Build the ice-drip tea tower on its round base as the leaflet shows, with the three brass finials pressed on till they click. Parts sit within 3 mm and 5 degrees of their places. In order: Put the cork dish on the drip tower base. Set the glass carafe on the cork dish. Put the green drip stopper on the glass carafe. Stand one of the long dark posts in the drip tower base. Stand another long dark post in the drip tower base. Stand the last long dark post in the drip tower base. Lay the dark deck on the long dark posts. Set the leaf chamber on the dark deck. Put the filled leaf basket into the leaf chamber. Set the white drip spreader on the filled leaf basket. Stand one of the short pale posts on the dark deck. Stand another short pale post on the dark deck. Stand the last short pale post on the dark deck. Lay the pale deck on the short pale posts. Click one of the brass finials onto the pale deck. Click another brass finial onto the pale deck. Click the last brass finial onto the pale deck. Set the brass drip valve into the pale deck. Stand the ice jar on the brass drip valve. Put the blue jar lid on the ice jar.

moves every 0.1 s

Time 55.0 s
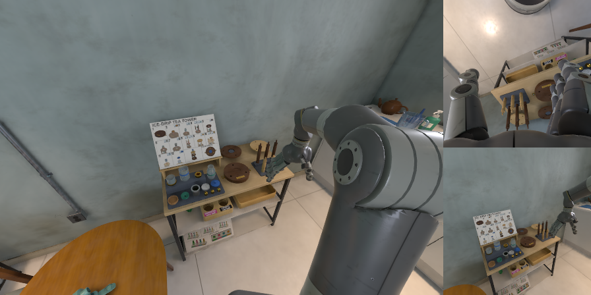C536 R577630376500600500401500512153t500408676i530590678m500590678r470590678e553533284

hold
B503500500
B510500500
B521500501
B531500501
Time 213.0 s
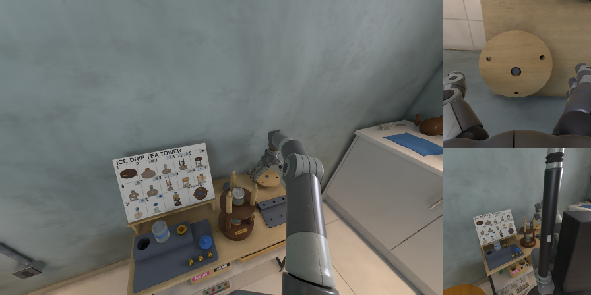C536 R576685434499600500405499468153t500385660i530615663m500616662r470619660e564588340

Rt500495496
Rt500502502i500500499m500499500r500498501
R500504500t500511510i500489507m500489507r500489507
R500509501t500512511i500487509m500487509r500487509
R500514501t500501501i500499500m500500499r500500499
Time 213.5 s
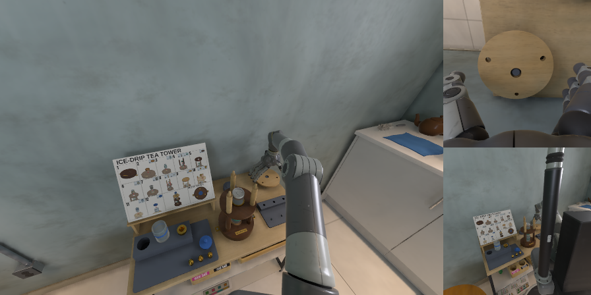C536 R576687434499600500405499468153t500389664i530610666m500610666r470610666e564589340

R500518501t500509505i500495503m500495503r500495503
R500517500t500504502i500496503m500495503r500495503
R500512500
R500506499
R500503499r500499501
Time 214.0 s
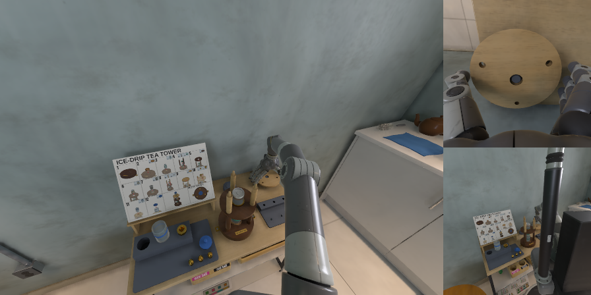C536 R576694434499600500405498468153t500394667i530605669m500604669r470604669e564593341

hold
hold
R500493500
R500486500
R501479500
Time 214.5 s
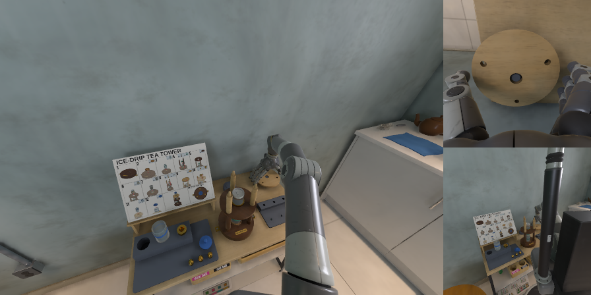C536 R576691434499600500405499468153t500394667i530604670m500604669r470604670e564591341

R501477500
R500481500
R499487500
R500492500
R500496500
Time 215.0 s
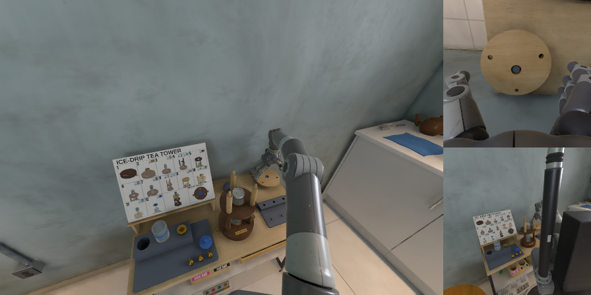C536 R576682434499600500405499468153t500394667i530604670m500604669r470604670e564588339

hold
R500500500
hold
hold
hold
R500496500500497500500
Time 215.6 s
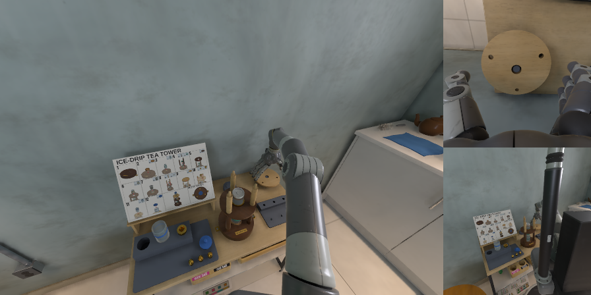C536 R576682434499600500406499467153t500394667i530604670m500604669r470604670e564588339

R499494500500495500500
R499500499500494500500
R500509499500493499500
R500511499500494499500
R500507499500496500500
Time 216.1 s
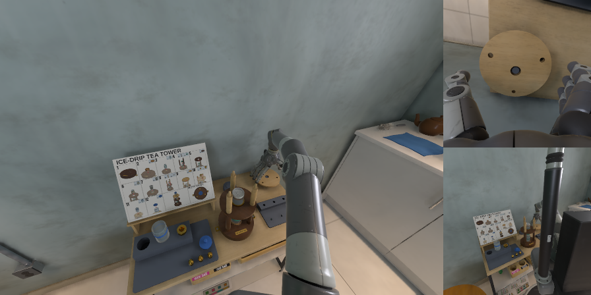C536 R576684433499600499410499456153t500394667i530604670m500604669r470604670e564588339

R501503500
hold
hold
R499500500
R500500500500499500500
hold
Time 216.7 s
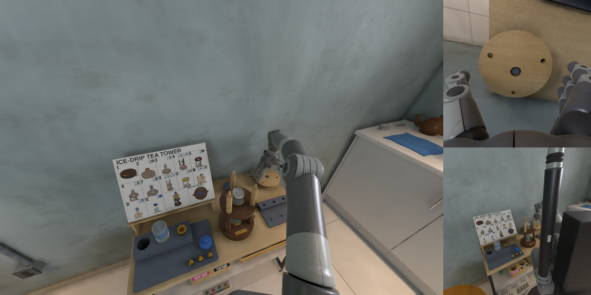C536 R576685434499600499411499455153t500394667i530604670m500604669r470604670e564588340

hold
hold
R500505500
R500511501
R500516501
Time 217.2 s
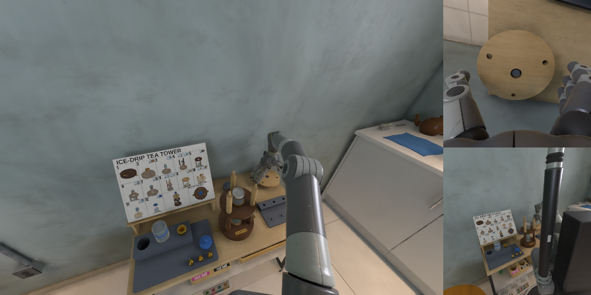C536 R576688434499600499411499455153t500394667i530604670m500604669r470604670e564590340

R500518500
R500516499
R501510500
R500505500
R500503500
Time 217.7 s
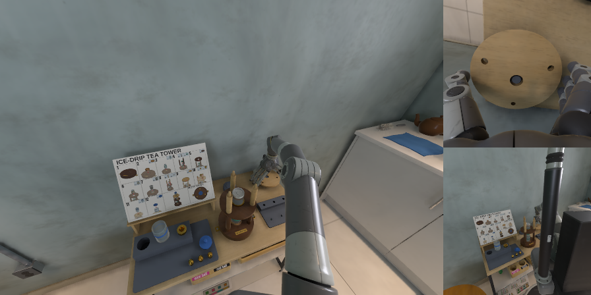C536 R576694434499600499411499455153t500394667i530604670m500604669r470604670e565593341

hold
hold
hold
R500493500
R500485500
R500479500
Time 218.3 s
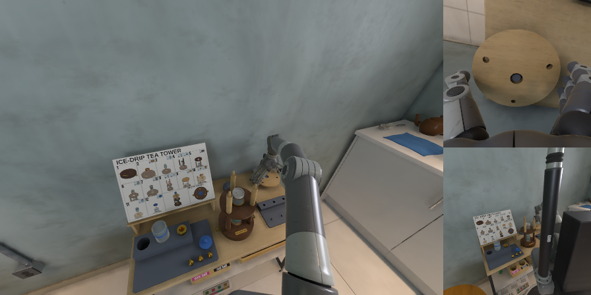C536 R576691434499600500411499455153t500394667i530604670m500604669r470604670e565592341

R500477500
R500481500
R500487500
R500492500
hold
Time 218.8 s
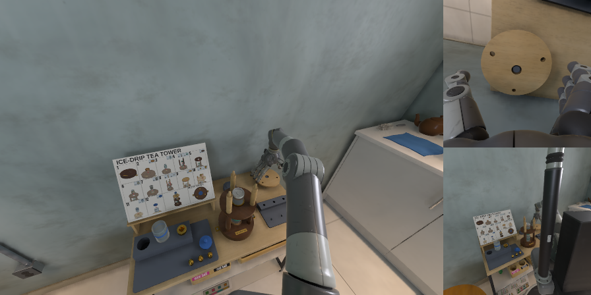C536 R576682434499600500411499455153t500394667i530604670m500604669r470604670e564588339

R500499499
hold
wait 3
R500499500
hold
R499503500
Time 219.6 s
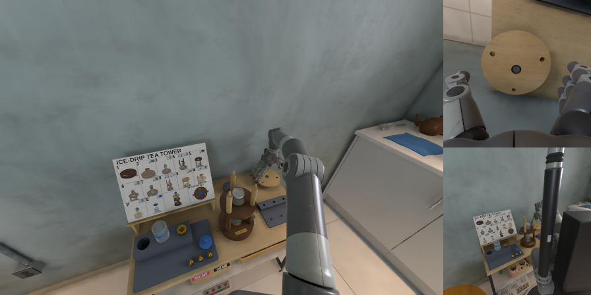C536 R576682434499600500411499455153t500394667i530604670m500604669r470604670e564588339

R499508499
R500508499
R501504500500501500500
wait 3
R500500500
hold
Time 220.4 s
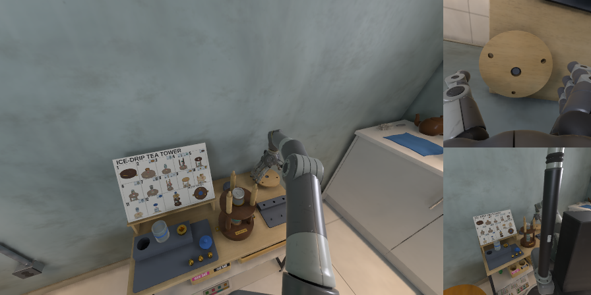C536 R576685434499600499410499456153t500394667i530604670m500604669r470604670e564589340

hold
R500505501
R500510501
R500516501
R500518500
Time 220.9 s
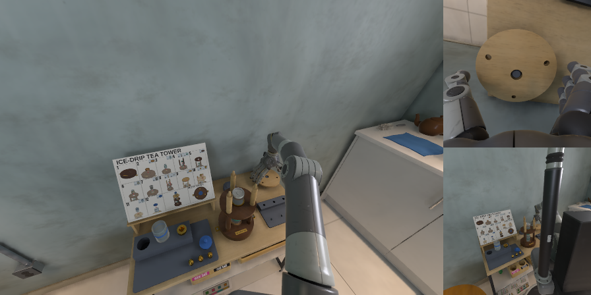C536 R576690434499600499410499456153t500394667i530604670m500604669r470604670e564591341

R500516499
R500510500
R500505500
R500503500
hold
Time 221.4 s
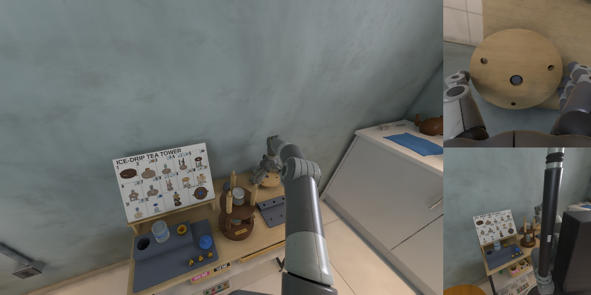C536 R576694434499600499410499456153t500394667i530604670m500604669r470604670e565594342

hold
hold
R500493500
R500485500
R500479500
R500477500
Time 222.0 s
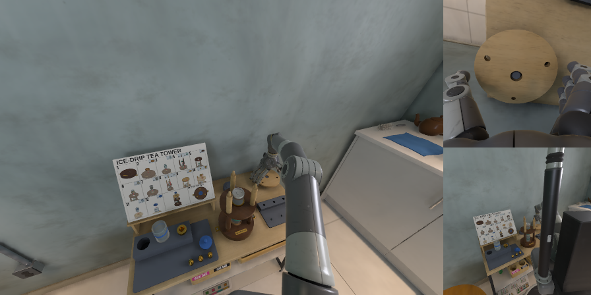C536 R576689434499600500410499456153t500394667i530604670m500604669r470604670e565591341

R500480500
R500487499
R500493500
R500497500
R500499500
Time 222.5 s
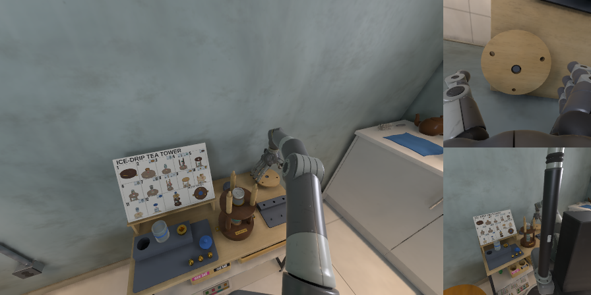C536 R576682434499600500410499456153t500394667i530604670m500604669r470604670e564588340

hold
hold
R500499500
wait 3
R500499499
hold
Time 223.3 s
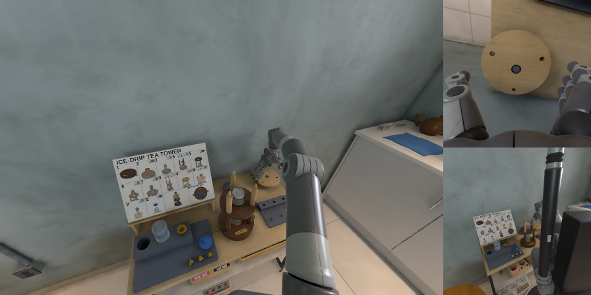C536 R576682434499600499410499456153t500394667i530604670m500604669r470604670e564588339

R500504499
R500509499
R500508500
R500503500
R500501500
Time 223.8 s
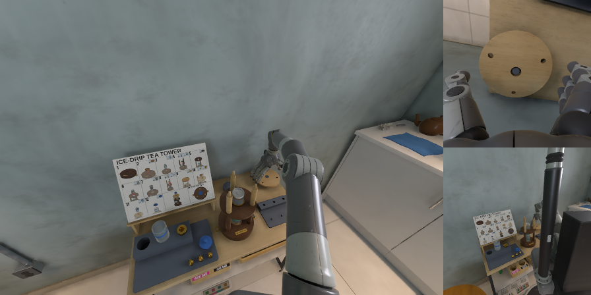C536 R576685434499600499410499456153t500394667i530604670m500604669r470604670e564588340

hold
hold
hold
hold
R500505501
R500511501
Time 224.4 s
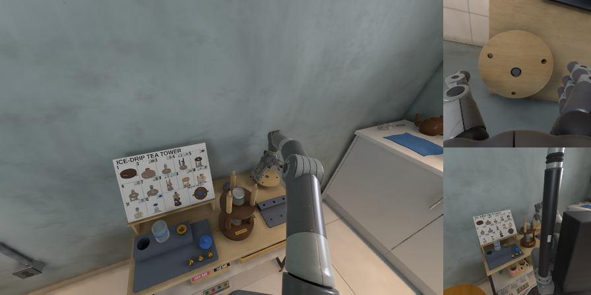C536 R576686434499600499410499456153t500394667i530604670m500604669r470604670e564589340

R500517501
R500518500
R500515499
R500510500
R500506500
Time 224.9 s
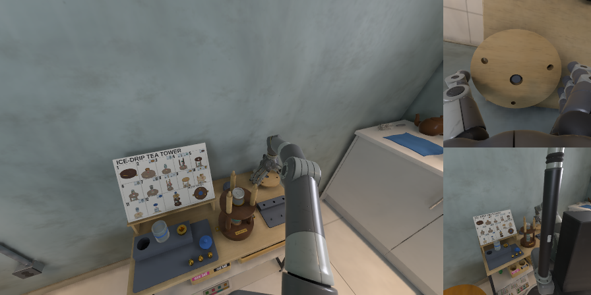C536 R576694434499600499410499456153t500394667i530604670m500604669r470604670e565593341

R500503500
hold
hold
hold
Rt500506505i500491506m500493505r500492506
Rt500510507i500487508m500489508r500488508
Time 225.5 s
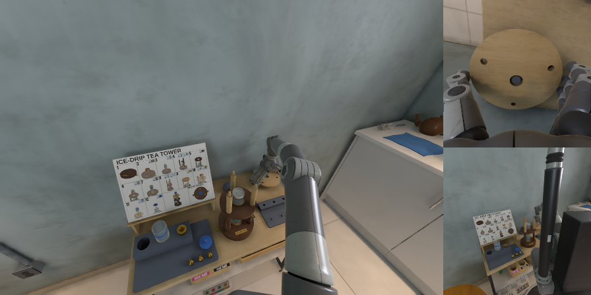C536 R576694434499600499410499456153t500396669i530600673m500601672r470601672e565593341

Rt500512507i500487507m500489507r500487507
Rt500508504i500487504m500487505r500485504
Rt500505502i500499500m500496501r500498500
Rt500511505i500500501m500494502r500499501
Rt500519508i500498501m500492503r500497502
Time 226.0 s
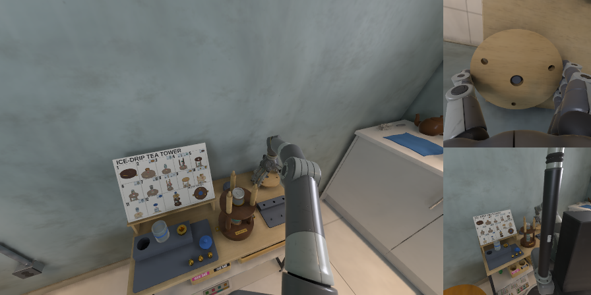C536 R576694434499600499410499456153t500401672i530592677m500596675r470592676e565593341

Rt500519508i500493503m500490504r500492503
R499499500i500492503m500489505r500491504
R499497500m500488505
R500493500t500516507
R501487500
R501478500
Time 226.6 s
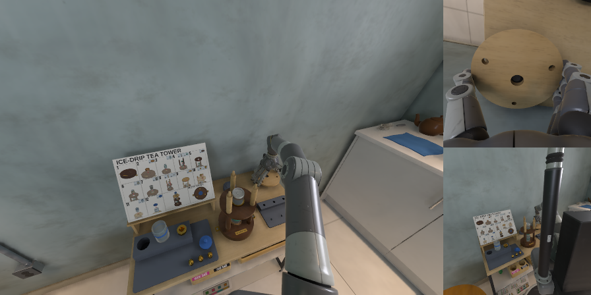C536 R576691434499600499410499456153t500402673i530591677m500596675r470592677e565592341

R500468500
R500461499
R500458499
R500457500
R500456500500501500500
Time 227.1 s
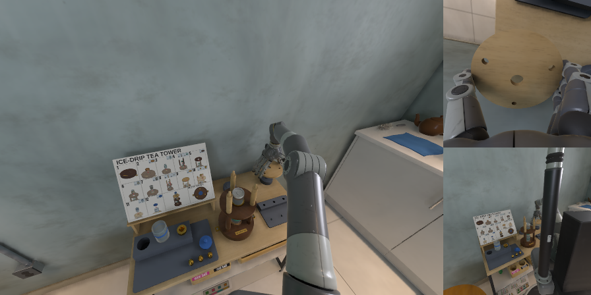C536 R576670434499600500410499456153t500402673i530591677m500596675r470592677e563583338

R500456500
R500456500499501500500
R498457498
R496458495
R493458490
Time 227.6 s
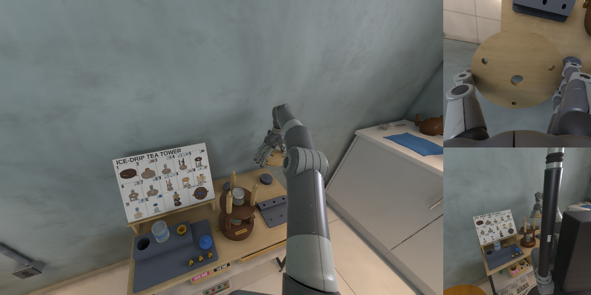C536 R575646433499600500410499457153t500402673i530591677m500596675r470592677e561578335

R489461486500501500500
R485465480
R481469475
R479475472499501500500
R477481469
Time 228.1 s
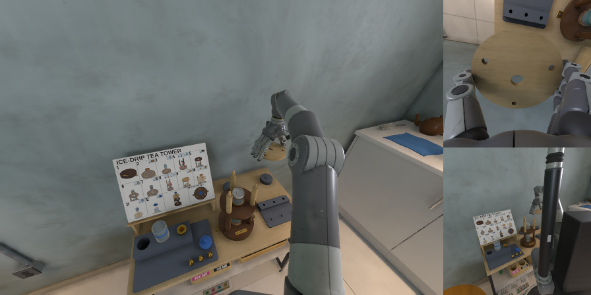C536 R567628422499600500409500458153t500402673i530591677m500596675r470592677e557559323

R475484468
R474485467t500515507m500487506
R474486467
R475486467499501500500
R475486467
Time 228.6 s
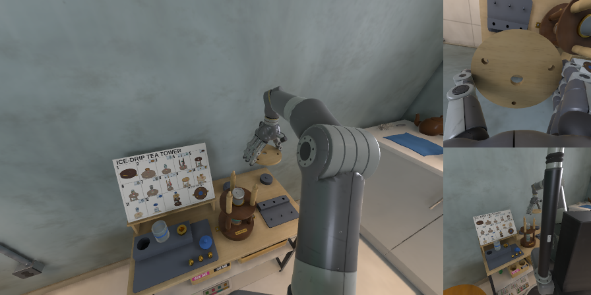C536 R552620403500600500409500459153t500401672i530590678m500596675r470591677e551543304

R475486467
R475486467r500493502
R474486467
R474486467499501501500
R475486468
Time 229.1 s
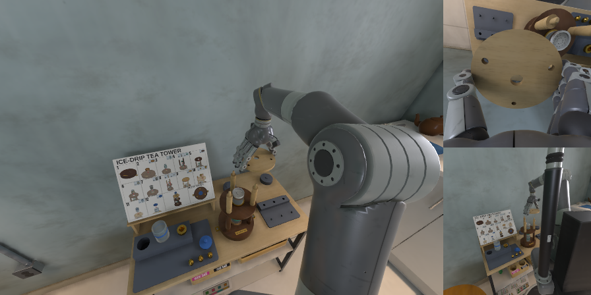C536 R538613385499600500408499460153t500401672i530590678m500596675r470591677e546533286

R475486468
R475486467
R475489467499501500500
R475493467
R477505470
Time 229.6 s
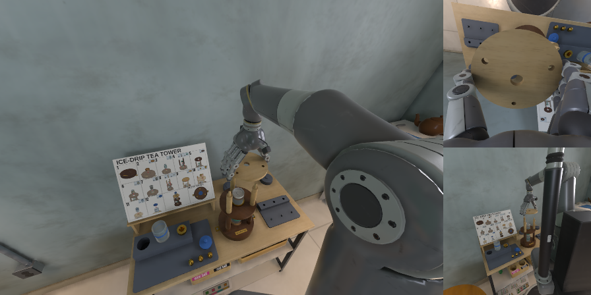C536 R524607366499600500408499461153t500401672i530590678m500596675r470591677e541529269

R482521477
R489527487
R496522495
R499513498
R500506499
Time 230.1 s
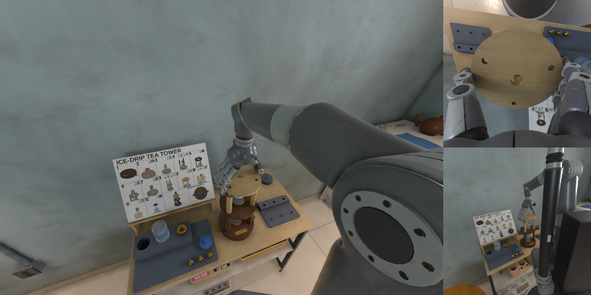C536 R519618359499600499408499461153t500401672i530590678m500596675r470591677e540528265

R500502500
hold
hold
hold
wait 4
R501503500501501499500
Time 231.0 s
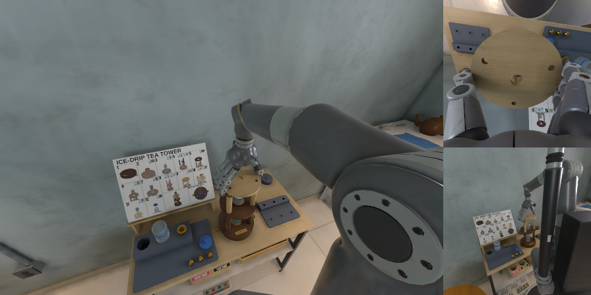C536 R519618359499600499408499461153t500401672i530590678m500596675r470591677e540528265

R501507500
R500507500
R500506500500501500500
R500506500
R500508500
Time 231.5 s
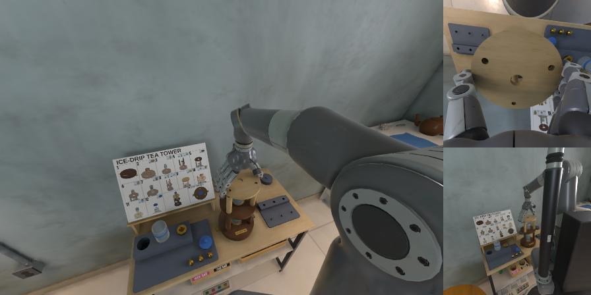C536 R519622359500600500407500463153t500401672i530590678m500596675r470591677e540528266

R500510500
R501510500
R500507500
R500503500
Rt500515507m500487505r500493503
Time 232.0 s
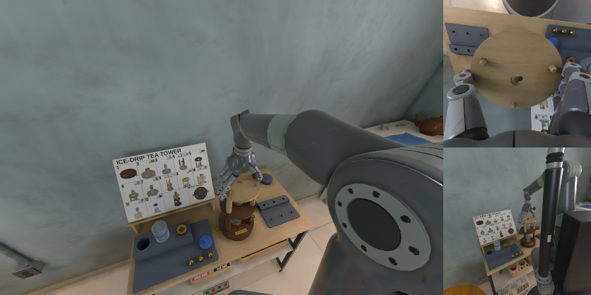C536 R519626359500600500407500463153t500400672i530590678m500595675r470591677e541528267

R500501500
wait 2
Rt500508503i500497501m500494502r500497501
Rt500501500i500501500m500501500r500500499
Rt500498499i500502500m500502499r500502500
Rt500497498i500503499m500502498r500503499
Rt500496498i500503498m500503498r500503499
Rt500494496i500508495m500507495r500509495
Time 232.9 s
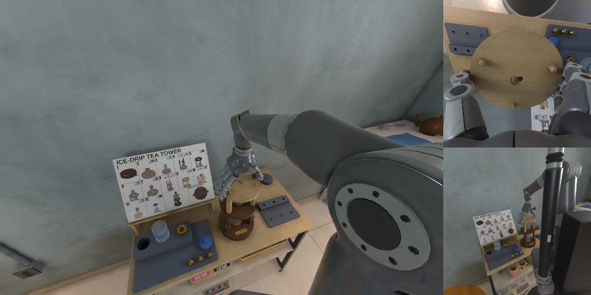C536 R519627359500600500407500463153t500396670i530594676m500599673r470595676e541528267

Rt500496497i500510494r500509494
Rt500499498m500503498
Rt500501500
Ri500501499
hold
R500499500m500499500
hold
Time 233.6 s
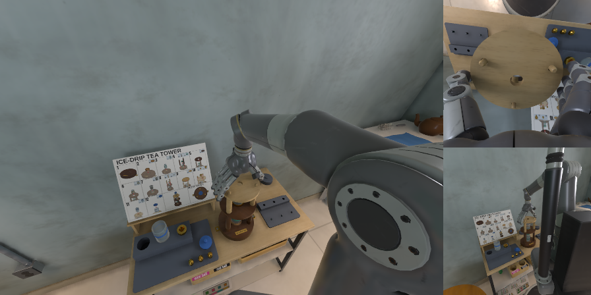C536 R519627359500600500407500463153t500395668i530603671m500603670r470603670e541528267

R500499500
R500496500
R500491500
R501485500
R501480500
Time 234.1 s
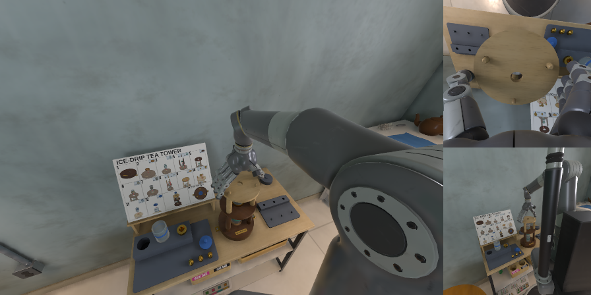C536 R519623359500600500407500463153t500395668i530603671m500603670r470603670e540528266

R500481500
R500485500
R500491500
R500496500
hold
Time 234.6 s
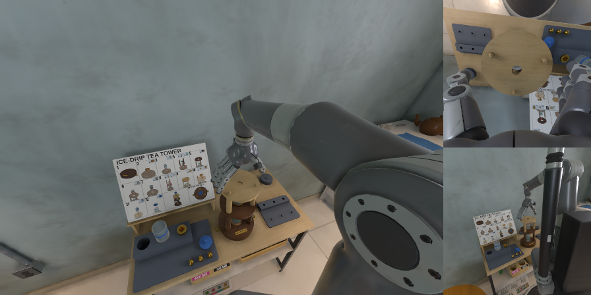C536 R519616359500600500407500463153t500395668i530603671m500603670r470603670e540528264

hold
Rt500501501i500501499m500500501r500501500
Rt500504503i500507497m500497503r500507497
Rt500508505i500513493m500492505r500514492
Rt500510507i500517490m500489507r500518489
Rt500509505i500510493m500491505
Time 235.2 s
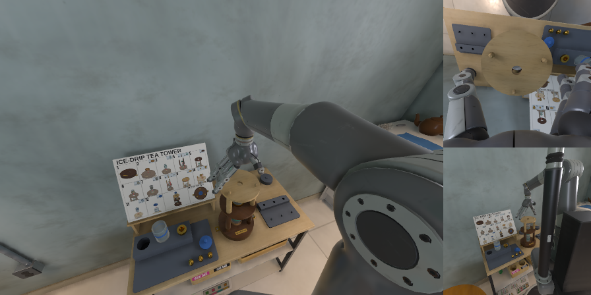C536 R519616359500600500407500463153t500402673i530619662m500595676r470621660e540528265

Ri500508493m500494503r500507494
Rt500504502
Ri500503497r500503497
Ri500506495r500503497
R499497499500499500500t500509500m500491500r500504496
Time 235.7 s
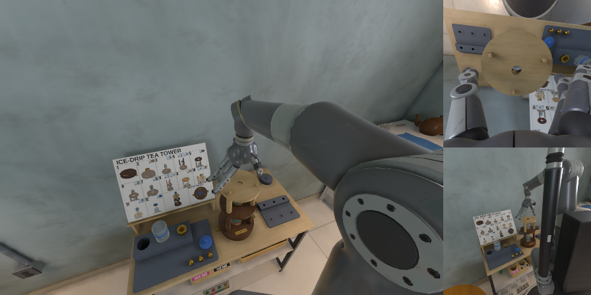C536 R519616359500600500407500462153t500407676i530620661m500590678r470620661e540528265

R497492497500498500500t500513500m500487500
R491490491500497500500m500488500
R482494483500495500500t500509499m500488500
R474498477500493500500t500508499m500488500
R470498474499493501500t500507500m500488500
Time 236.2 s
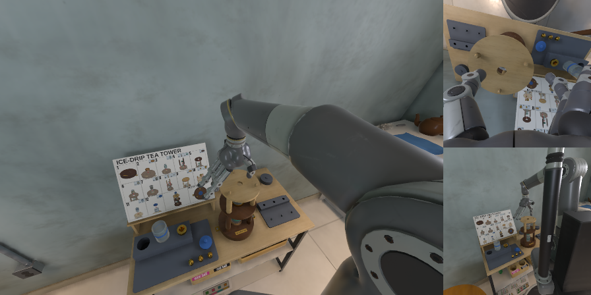C536 R509612351500600500411500454122t500424676i530624657m500569678r470619662e539527259

R468498472499493501500t500507500m500488500
R468498471500492500500t500507500m500488500
R468499471499492500500t500508500m500488500
R468499471499492501500t500508500m500488500
R468499472499492501500t500509500m500488500
